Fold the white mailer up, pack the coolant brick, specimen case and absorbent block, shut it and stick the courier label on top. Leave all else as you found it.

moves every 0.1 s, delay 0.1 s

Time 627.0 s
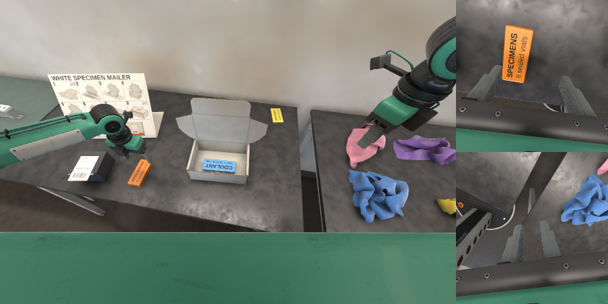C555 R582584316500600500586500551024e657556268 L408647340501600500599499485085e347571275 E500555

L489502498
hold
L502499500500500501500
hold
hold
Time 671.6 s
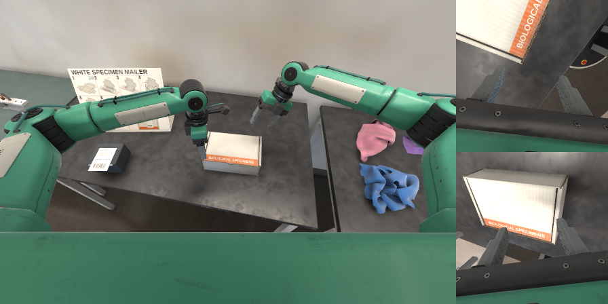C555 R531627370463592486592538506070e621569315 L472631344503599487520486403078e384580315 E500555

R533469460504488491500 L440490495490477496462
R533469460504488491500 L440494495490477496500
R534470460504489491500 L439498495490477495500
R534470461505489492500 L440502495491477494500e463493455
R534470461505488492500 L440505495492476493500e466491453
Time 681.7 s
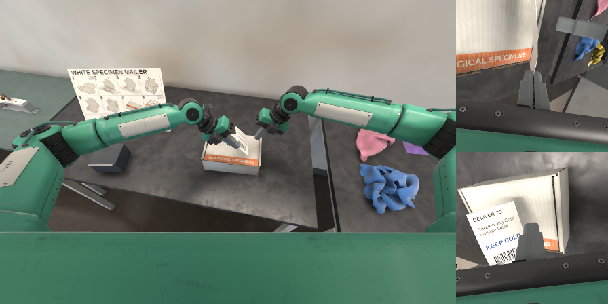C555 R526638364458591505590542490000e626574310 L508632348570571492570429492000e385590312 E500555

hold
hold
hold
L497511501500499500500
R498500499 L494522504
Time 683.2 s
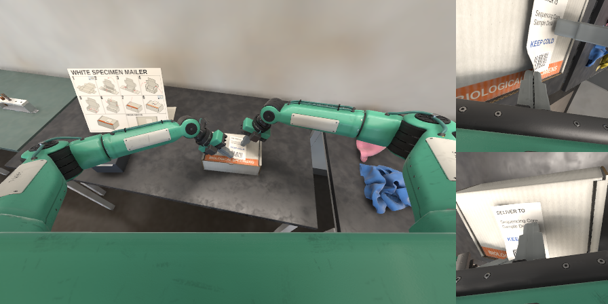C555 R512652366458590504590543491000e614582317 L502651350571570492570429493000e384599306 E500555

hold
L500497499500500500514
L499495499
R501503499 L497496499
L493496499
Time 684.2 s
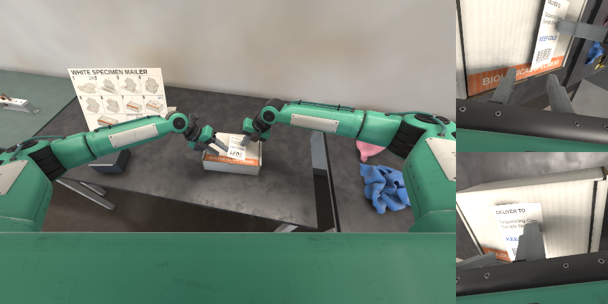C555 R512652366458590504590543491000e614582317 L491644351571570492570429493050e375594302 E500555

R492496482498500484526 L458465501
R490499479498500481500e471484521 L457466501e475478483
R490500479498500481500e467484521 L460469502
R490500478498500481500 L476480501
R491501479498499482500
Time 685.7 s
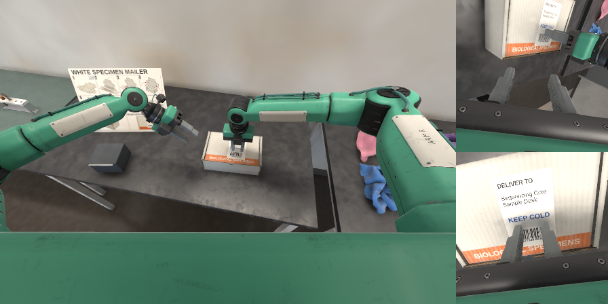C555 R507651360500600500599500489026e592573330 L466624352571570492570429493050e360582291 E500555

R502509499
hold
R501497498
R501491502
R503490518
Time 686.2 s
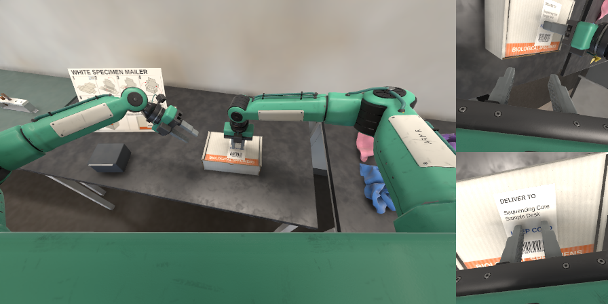C555 R507653362500600500599500489026e592573330 L466624352571570493570429493050e360582291 E500555

R505495532
R504504524
R502510508
R501508500
R501504498
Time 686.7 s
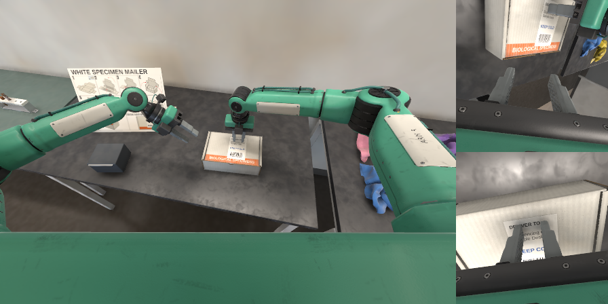C555 R508653372500600500599500489026e589574330 L466624352571570492570429493050e360582291 E500555

hold
hold
hold
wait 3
L502499499
hold
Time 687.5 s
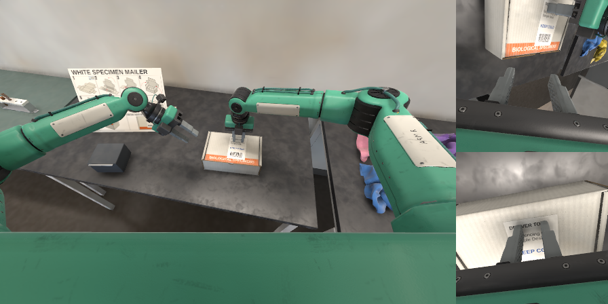C555 R508653372500600501599501489026e589574331 L466624352571570492570429493050e360582291 E500555

hold
hold
R501485498e500490502
R502467498
R505455498
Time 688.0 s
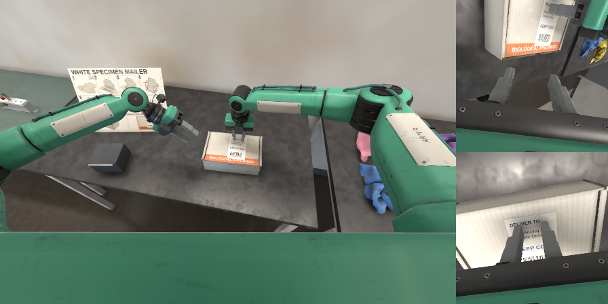C555 R508649372500600501599500489026e589572330 L466624352571570492570429493050e360582291 E500555

R510456495499500500524
R519462492
R529469490e527483491
R537477488e533485487
R540482487e535489484
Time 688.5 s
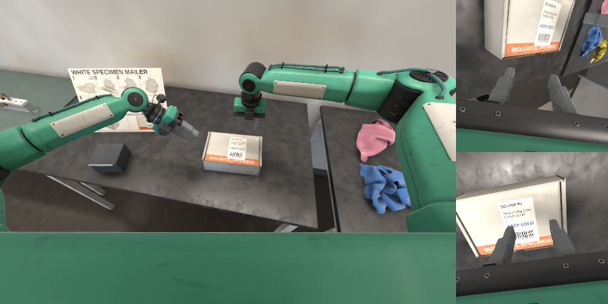C555 R518629369500600500599500489050e599562328 L466625352571570492570429493050e360582291 E500555

R541485486e535491482
R538486488 L500499499
R523492492
hold
R500499499
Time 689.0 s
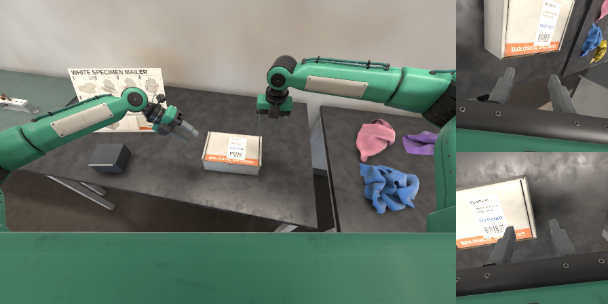C555 R535623364500600500599500489050e616556320 L466624352570571492570429493050e359582291 E500555

hold
hold
hold
hold
hold
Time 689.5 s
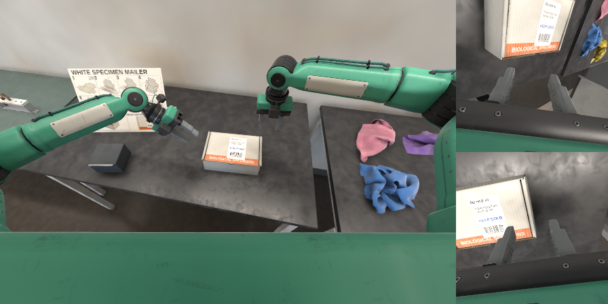C555 R535623364500600500599500489050e617556320 L466624352571570492570429493050e360582291 E500555

hold
hold
hold
hold
hold
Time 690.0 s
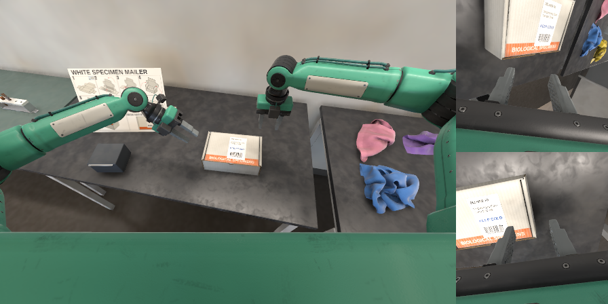C555 R535623364500600500599500489050e617556320 L466624352571570492570429493050e360582291 E500555

hold
hold
hold
hold
hold
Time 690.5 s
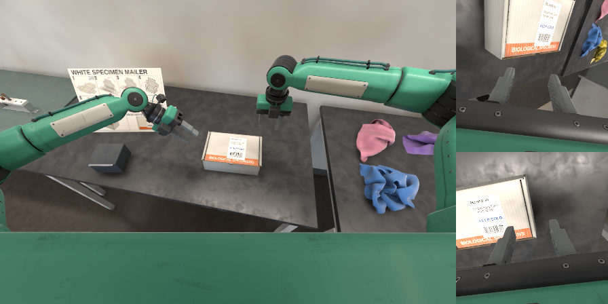C555 R535623364500600500599500489050e617556320 L466624352571570492570429493050e360582291 E500555

done
